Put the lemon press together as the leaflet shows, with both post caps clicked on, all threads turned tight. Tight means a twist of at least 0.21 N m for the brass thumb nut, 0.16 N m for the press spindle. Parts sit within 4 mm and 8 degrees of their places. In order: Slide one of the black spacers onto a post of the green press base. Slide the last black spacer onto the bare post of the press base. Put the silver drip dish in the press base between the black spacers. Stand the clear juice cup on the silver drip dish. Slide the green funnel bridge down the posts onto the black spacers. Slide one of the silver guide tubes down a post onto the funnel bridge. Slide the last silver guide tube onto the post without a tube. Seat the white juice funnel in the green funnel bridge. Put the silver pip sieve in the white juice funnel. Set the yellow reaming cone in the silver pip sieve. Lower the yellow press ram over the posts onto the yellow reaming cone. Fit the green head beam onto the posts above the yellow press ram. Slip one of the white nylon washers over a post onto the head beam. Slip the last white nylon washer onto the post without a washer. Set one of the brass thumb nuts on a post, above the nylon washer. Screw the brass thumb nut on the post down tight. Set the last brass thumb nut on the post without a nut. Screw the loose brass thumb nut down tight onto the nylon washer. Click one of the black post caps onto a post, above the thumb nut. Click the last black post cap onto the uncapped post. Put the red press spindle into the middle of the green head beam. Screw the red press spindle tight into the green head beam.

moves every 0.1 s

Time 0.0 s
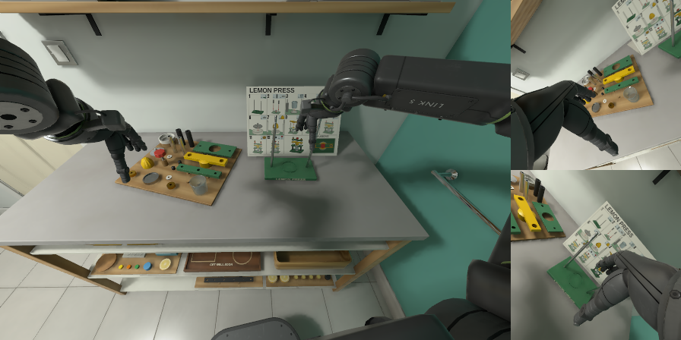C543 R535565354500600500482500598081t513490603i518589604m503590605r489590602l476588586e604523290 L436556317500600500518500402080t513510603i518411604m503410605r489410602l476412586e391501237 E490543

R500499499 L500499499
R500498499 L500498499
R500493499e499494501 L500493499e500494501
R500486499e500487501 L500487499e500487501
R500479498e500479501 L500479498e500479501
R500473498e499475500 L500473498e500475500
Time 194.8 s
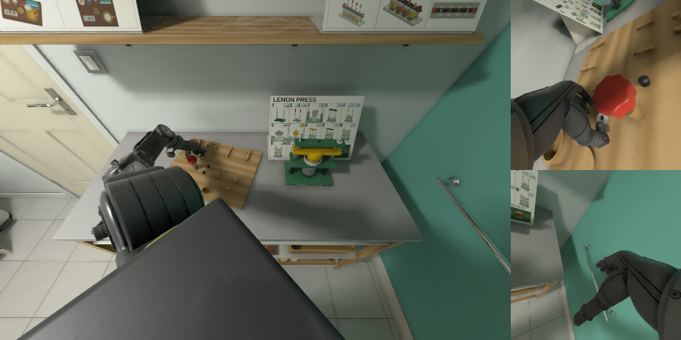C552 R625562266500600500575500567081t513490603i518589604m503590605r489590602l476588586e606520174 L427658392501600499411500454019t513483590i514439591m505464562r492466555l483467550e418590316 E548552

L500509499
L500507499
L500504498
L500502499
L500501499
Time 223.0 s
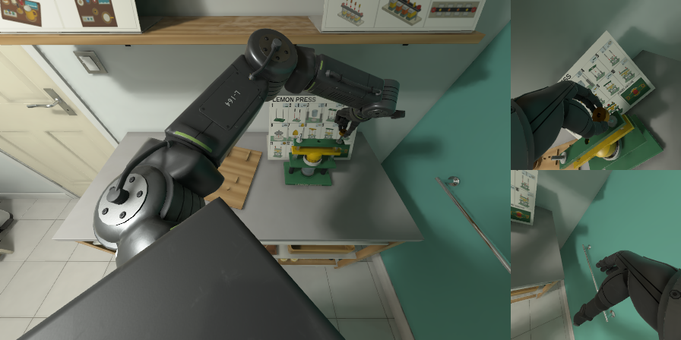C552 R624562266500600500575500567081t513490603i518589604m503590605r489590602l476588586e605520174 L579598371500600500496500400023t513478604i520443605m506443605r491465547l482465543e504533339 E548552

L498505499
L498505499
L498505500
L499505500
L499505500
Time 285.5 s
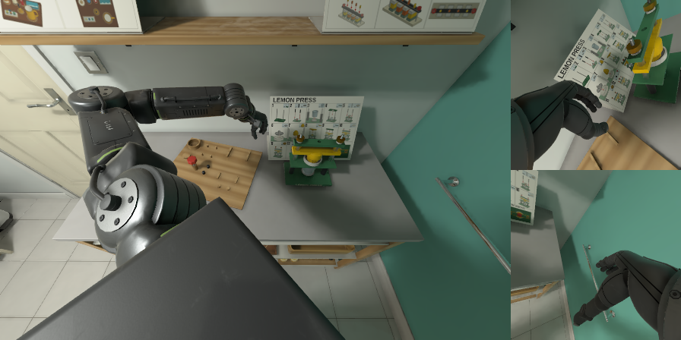C552 R624563266500600500575500567081t513490603i518589604m503590605r489590602l476588586e606520174 L500607378501600500438500421026t513480604i520441605m505441605r492466556l482467550e416554330 E548552

L439527502
L440528502500503501500
L441530502
L442531503500503500500
L442532503
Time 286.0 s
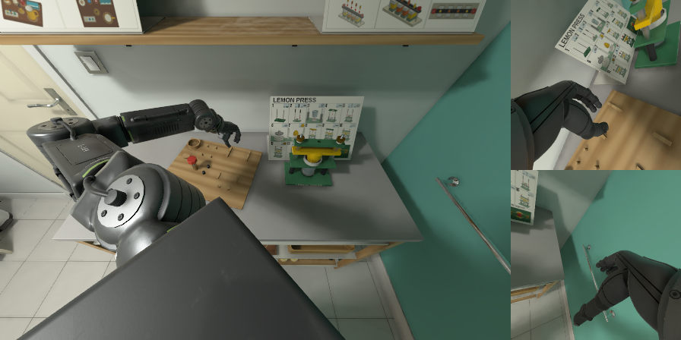C552 R625563266500600500575500567081t513490603i518589604m503590605r489590602l476588586e606520174 L476619379500600500436500424026t513480604i520441605m505441605r492466556l482467550e403561314 E548552

L443534502500502500500e488506477
L445536502500502501500e491506481
L447538502e495510486
L452540502500502500500
L458542501
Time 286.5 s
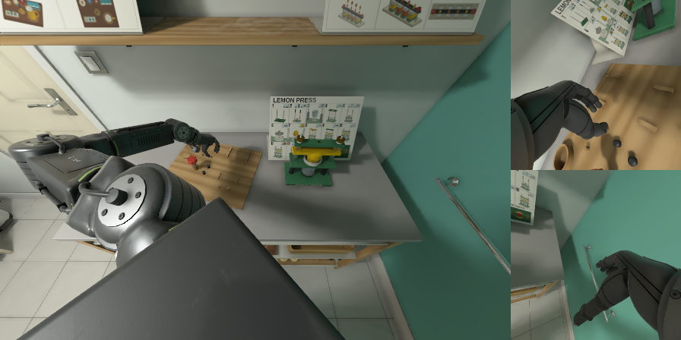C552 R625563266500600500575500567081t513490603i518589604m503590605r489590602l476588586e606520174 L450637381501600499433500426026t513480604i520441605m505441605r492466556l482467550e399564306 E548552

L471537500
L484530500501501501500
L494517499
hold
hold
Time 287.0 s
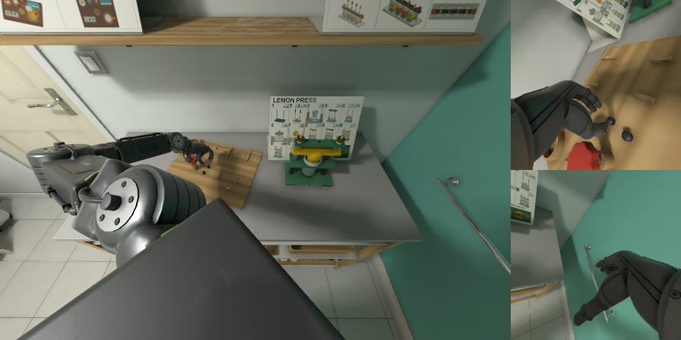C552 R625563266500600500575500567081t513490603i518589604m503590605r489590602l476588586e606520174 L442649381500600500432500427026t513480604i520441605m505441605r492466556l482467550e401569306 E548552

L500499499
hold
L500500499
L500504499
L500509498
L499512499e503514497
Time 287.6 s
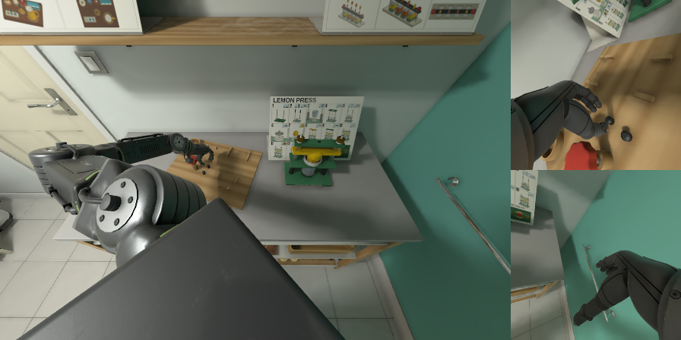C552 R625563266500600500575500567081t513490603i518589604m503590605r489590602l476588586e606520174 L442651381500600500432500427026t513480604i520441605m505441605r492466556l482467550e401570306 E548552

L499514499501499500500e508544480
L499515498e510549478
L501514498500499500500t500498500i500502500m500503500e511537486
L501511498t500496500i500504500m500505500e508519495
L501507499m500505500e505511498
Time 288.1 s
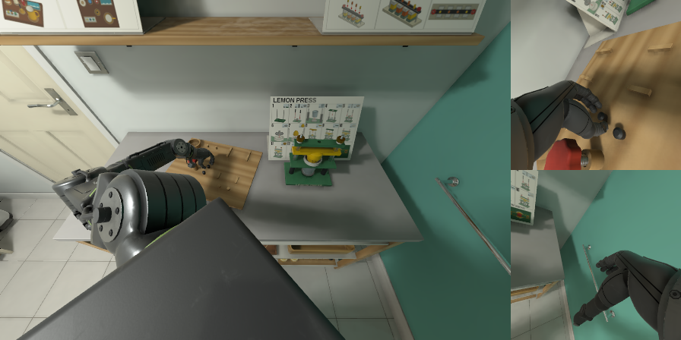C552 R625563266500600500575500567081t513490603i518589604m503590605r489590602l476588586e606520174 L442657381500600500432500426023t513478604i520443605m505443605r492466556l482467550e405584301 E548552

Lt500496500i500504500m500505500
Li500504500m500505500
Lt500497500i500504500m500505500
Lt500497500i500504500m500505500
Lt500497500i500504500m500505500
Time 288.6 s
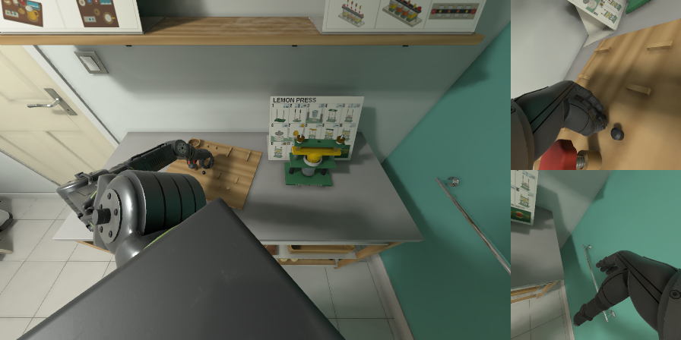C552 R625563266500600500575500567081t513490603i518589604m503590605r489590602l476588586e606520174 L442658381500600500432500426012t513474604i520449605m505450606r492466556l482467550e405586300 E548552

Lt500501500i500504500m500501499
Li500504500m500500499
Li500505500
L500499498i500505500
Lt500496499i500501499m500502499
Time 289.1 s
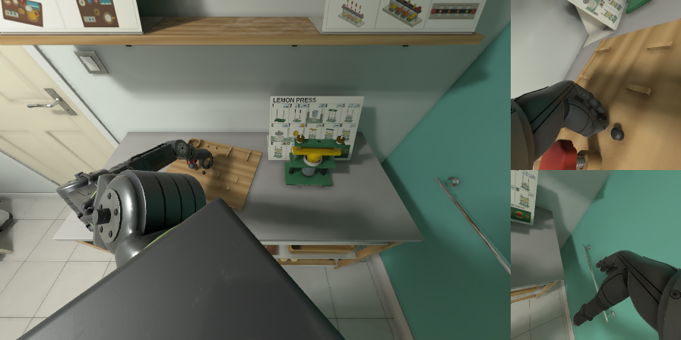C552 R625563266500600500575500567081t513490603i518589604m503590605r489590602l476588586e606520174 L442658381500600500432500426011t513476604i520454606m506451605r492466556l482467550e405586300 E548552

Lt500491498i499501499m500503499r500500498l500500498
Lt501492498l501500498
Li499502499r500500497
Lt501494499i499504499m499504499l501500498
L502493500t500493498i499505498m499505498r500500498
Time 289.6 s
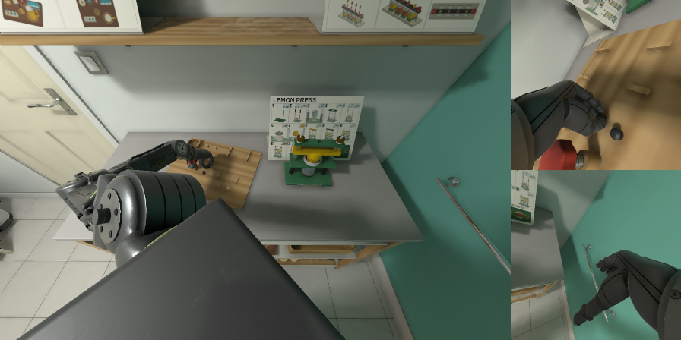C552 R625563266500600500575500567081t513490603i518589604m503590605r489590602l476588586e606520174 L442658381500600500432500426009t513474604i520453605m506451605r492467553l483467548e405585300 E548552

L505481502r500500498l500500498
L516470506t500492498r500500498l500500498
L531464510r500500498
L544462513e504486523
L552463514t501490498r500499498l500499498e509488528
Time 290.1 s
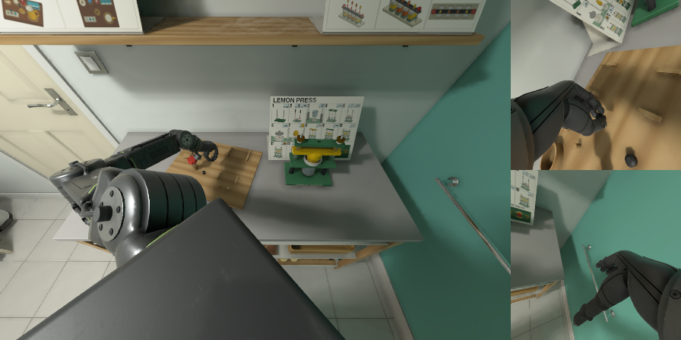C552 R625563267500600500575500567081t513490603i518589604m503590605r489590602l476588586e606520175 L452646384500600500432500426008t513474604i519454605m505452605r492467550l482467546e404580305 E548552

L555464513t501489497m500505498
L555465512501499500500t501488496i499505498r500499498e512466540
L556466510l500499499e515451546
L557468507t501489497m500506497r500499499e522445549
L559469504e528450545
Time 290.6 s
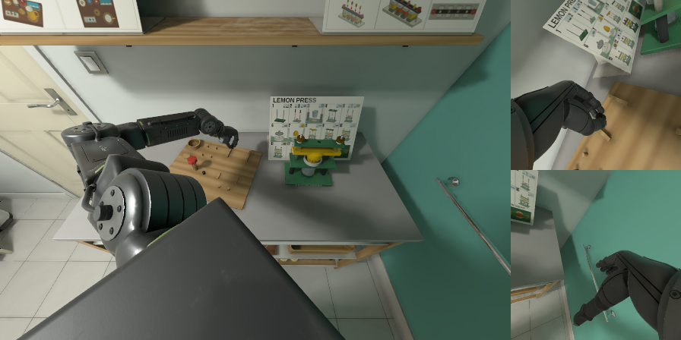C552 R625563266500600500575500567081t513490603i518589604m503590605r489590602l476588586e606520174 L476631390499600501433500425007t513473604i519454605m505452605r492466548l482466543e410565322 E548552

L560469502499500499500e532459540
L560470501
L560470500500499499500r499499499l500499499e537474531
Re501502501 L560470498e538481527
L560470496e540485525
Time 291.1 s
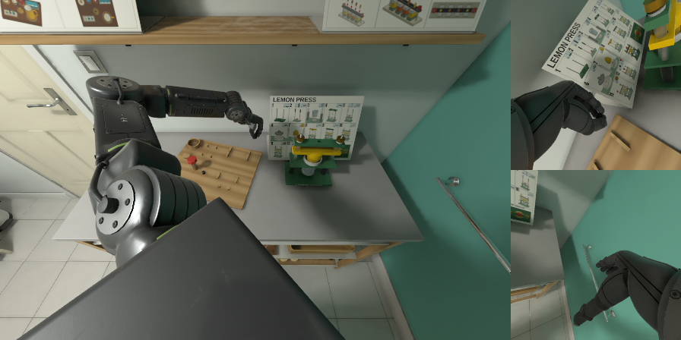C552 R625563266500600500575500567081t513490603i518589604m503590605r489590602l476588586e606520174 L500619391500600500434500425007t513473604i519454605m505452605r492465547l482465543e426549338 E548552

L560472493e542487523
L560472492e545486521
L560472491500499499500t499492498i500503499m500504498e546484518
L560472489t500491497i500504499m500505498
L560473487t499492498i500503499m500504498
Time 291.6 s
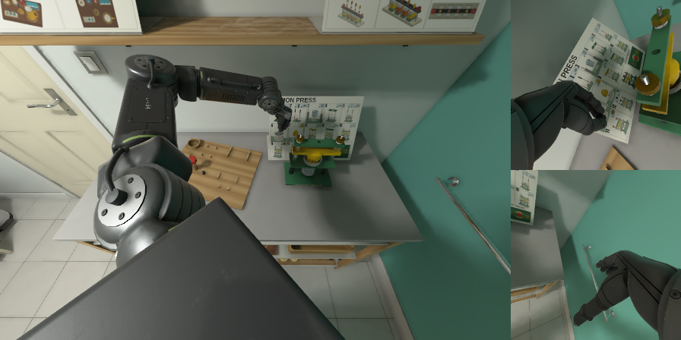C552 R624563266500600500575500567081t513490603i518589604m503590605r489590602l476588586e606521174 L527607389500600500435500424008t513473605i520454605m505452605r491464547l482465542e445543346 E548552

L559474485t500492498
L559475483l500500501
L559476481500499500500e555484503
L559478479e555483499
L559480476
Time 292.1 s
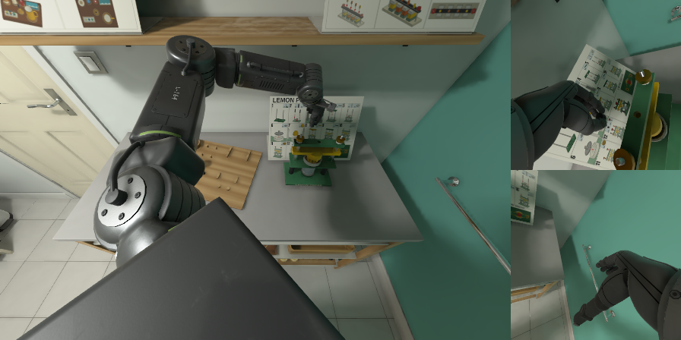C552 R624563266500600500575500567081t513490603i518589604m503590605r489590602l476588586e606521174 L554597382500600499435499424008t513473605i520454605m506452605r491464547l481465543e468536349 E548552

L557484474
L555490472t501490497i499504499m499506498
L544499475t501489496m499506497
L528509483t501488496i499505498l501500500
L513513491m500507497
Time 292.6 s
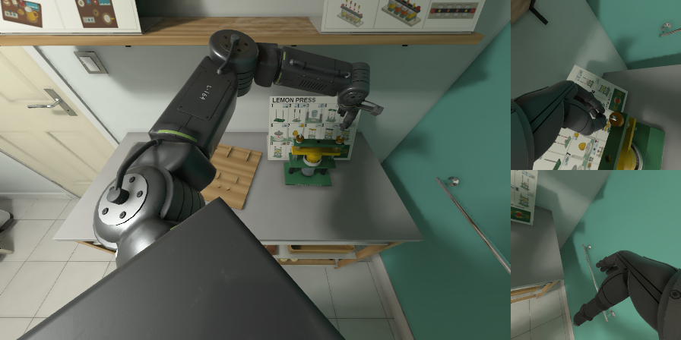C552 R624563266500600500575500567081t513490603i518589604m503590605r489590602l476588586e605521174 L578593371499600500435499424007t513473604i520454605m505452605r491464547l481465543e488535346 E548552

Lt500493498i499503499m500505498
hold
hold
hold
L499500499
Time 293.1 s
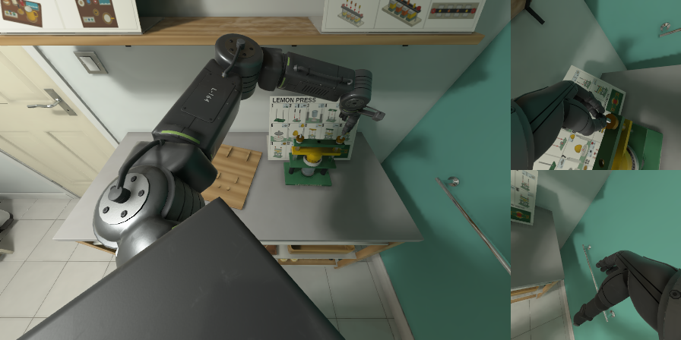C552 R624563266500600500575500567081t513490603i518589604m503590605r489590602l476588586e605521174 L579595370500600500435500424008t513473604i520454605m505452605r491464547l482464543e489536346 E548552

L499500500
L499501501
L499502501
L499504501e504501499
L499505500e504501499
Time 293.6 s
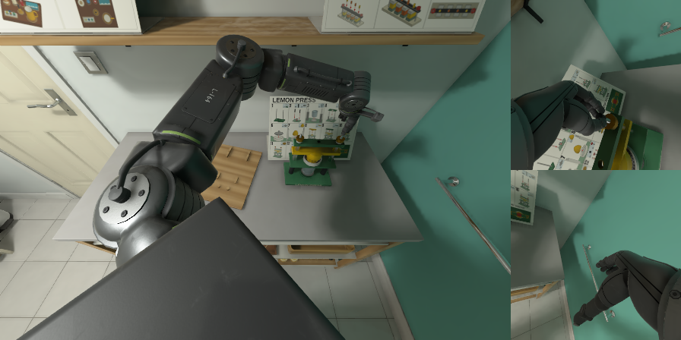C552 R624563266500600500575500567081t513490603i518589604m503590605r489590602l476588586e605521174 L579597370500600500435500424008t513473604i520454605m505452605r491464547l482464543e490536346 E548552

L499505500e504501499
L499505499
L499505499
L499505499
L499505499
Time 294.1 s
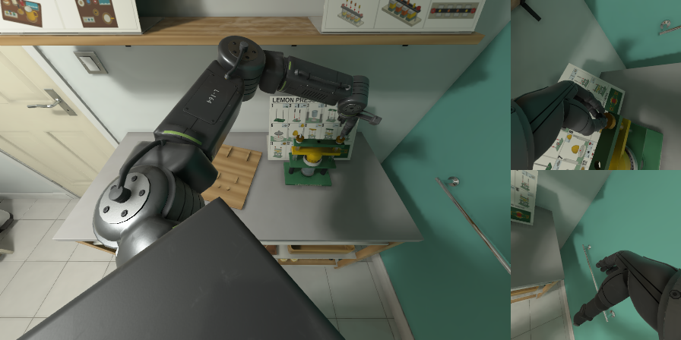C552 R624563266500600500575500567081t513490603i518589604m503590605r489590602l476588586e605521174 L580599370500600500435500424008t513473604i520454605m505452605r491464547l482464543e490537345 E548552

L499504499
hold
hold
hold
L499500500t501491497i499505498m500506497l500501500
L498503500t502485495i498507497m499509496r500500501
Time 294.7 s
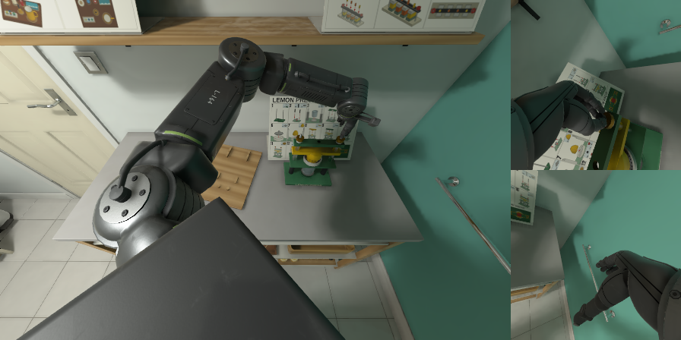C552 R624563266500600500575500567081t513490603i518589604m503590605r489590602l476588586e605521174 L580600370500600500435500424008t513473604i520454605m505452605r491464547l482465543e490538345 E548552

L498505499t502483494i498508496m499510495
L498508499i498507497r500499500
L499509500t501481493i498508497m500510495
Lt502479492i498509497m500511495
L499505500t501477491i498509496m500512494
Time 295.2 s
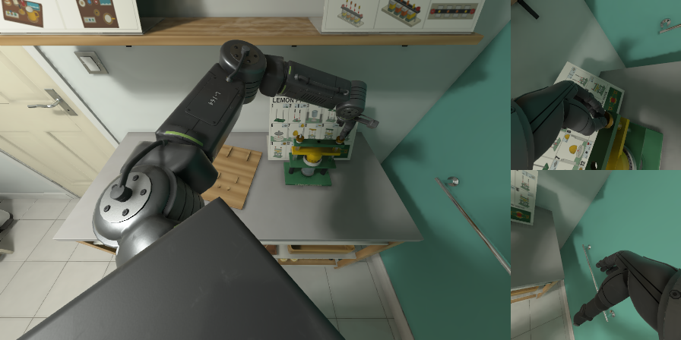C552 R624563266500600500575500567081t513490603i518589604m503590605r489590602l476588586e606521174 L580602371500600500435500424005t514472604i519457604m505453604r491463547l481465543e491539346 E548552

L499505499
hold
L499506498m497512494
hold
L498506499t500477490i498506497
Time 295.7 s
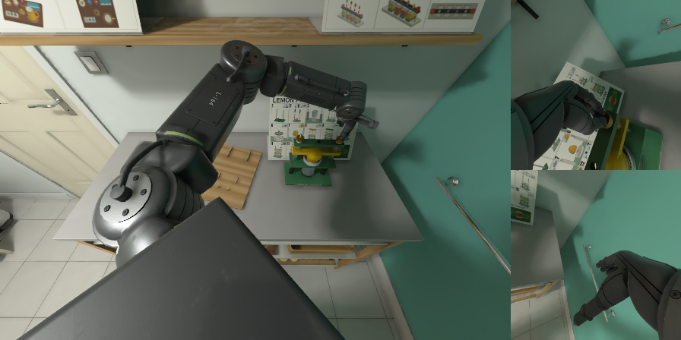C552 R624563266500600500575500567081t513490603i518589604m503590605r489590602l476588586e606521175 L580602371500600500435500424003t514471604i519458603m504453604r491463547l481465543e491539346 E548552

hold
Lt500479491m501513494
hold
hold
Lt499489496i499503499m502507497
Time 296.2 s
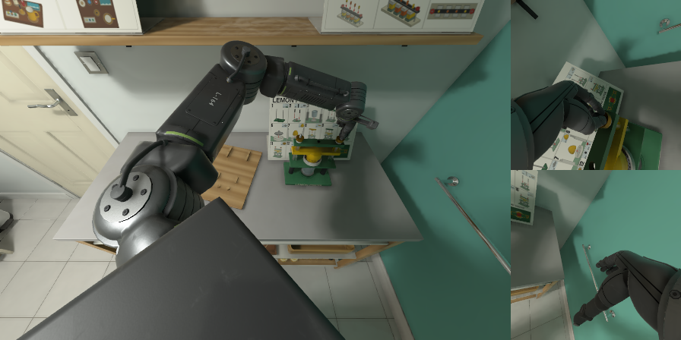C552 R624563266500600500575500567081t513490603i518589604m503590605r489590602l476588586e606521175 L580602371500600500435500424001t514470603i519458603m502453604r491463547l481465543e491539346 E548552

L498503501t499500500i500499500m501500500
Lt500501500m500498500
Lt499501500i500499500m500498500
Lt499501500i500498500m500497500
L497498500t499502499i500497500m500497500
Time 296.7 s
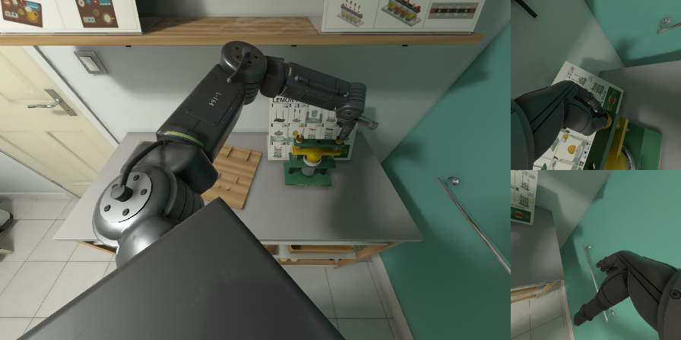C552 R624563266500600500575500567081t513490603i518589604m503590605r489590602l476588586e605521174 L580603370500600500435500424007t515473604i519456604m502451604r491463547l481465543e491539346 E548552

L495485501t498507500i501488501m501493501r500502502l500500501
L491472502500501500500t498508500i501485501m502494501r500501503l501501504
L475466505500502500500t498506501i500486501m502495501r500502505
L457471508500504500500t499502501i500495501m502497501r500501503l500501502
L442482511500505500500m501497500r500500502l500500501e442493508
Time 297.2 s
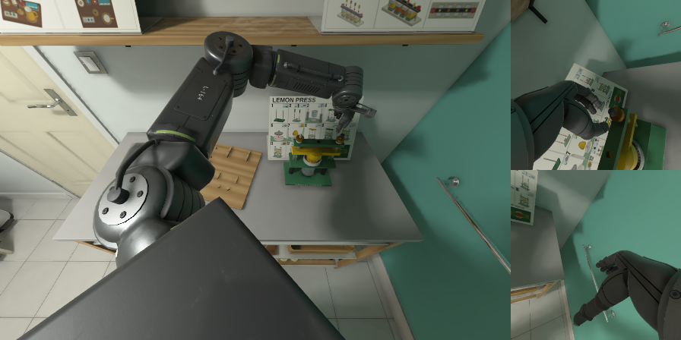C552 R624563266500600500575500567081t513490603i518589604m503590605r489590602l476588586e605521174 L575594372500600500434500425026t513480604i520440605m504444605r491465551l482466547e481535347 E548552

L434494511500506500500r500500502l500500501e436498505
L432504510500506500500
L432510509499506501500l500500501
L433514507499507501500r500500502l500500501
L434516506499507501500l500500501
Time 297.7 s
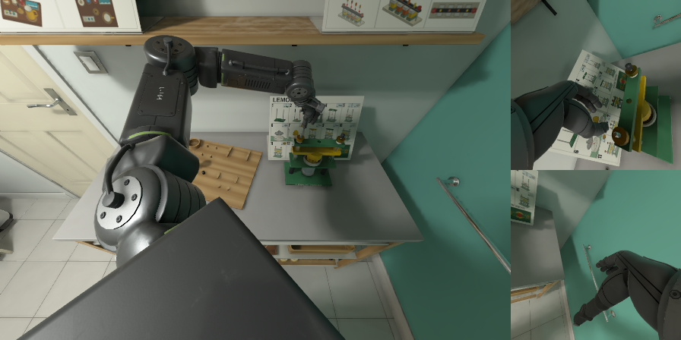C552 R624563266500600500575500567081t513490603i518589604m503590605r489590602l476588586e606521174 L544594377500600500427501432026t513480605i520441606m505441605r491466554l482467548e453538348 E548552

L434518504500508500500t500501500l501500501
L434520503500508500500r500501501
L434522502500508501500
L435523502499508501500l500500501
L436524501499508501500
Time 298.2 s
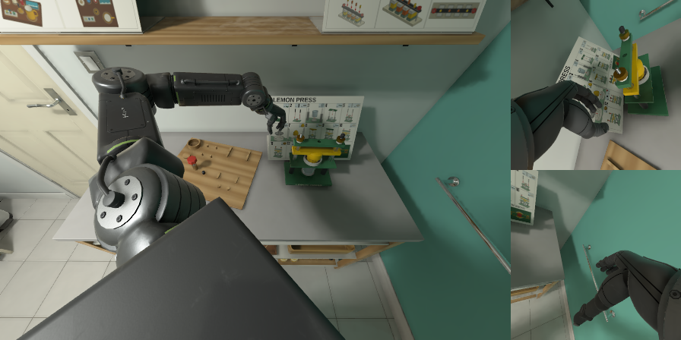C552 R624563266500600500575500567081t513490603i518589604m503590605r489590602l476588586e606521174 L518602379500600501420501440027t513481605i520441606m505441605r491466556l482467549e427548338 E548552

L437525500499508500500
L437527498500508501500
L438527497500508501500e467519466
L438528496500508501500e471519466
L440529496500508500500
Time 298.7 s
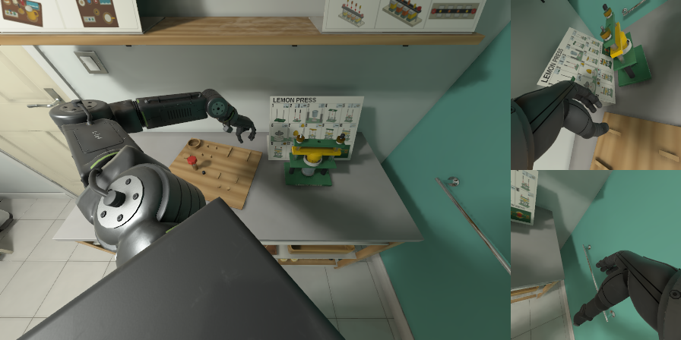C552 R625563266500600500575500567081t513490603i518589604m503590605r489590602l476588586e606521174 L488615379500600500413500451027t513481605i520441606m505441605r491467556l482467550e409557323 E548552

L440531495500507500500
L441531494500507500500
L441532493500507501500e486516473
L441533492500507501500e489519474
L443535492500507501500
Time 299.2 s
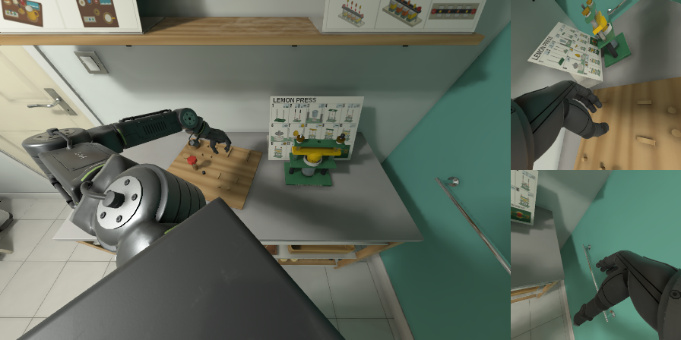C552 R625563266500600500575500567081t513490603i518589604m503590605r489590602l476588586e606521174 L461629377500600500408500461027t513481605i520441606m505441605r491467556l482467550e401565310 E548552

L444536491500506500500
L448538490500505500500
L453537490501504500500
L467534492501503501500
L480528494
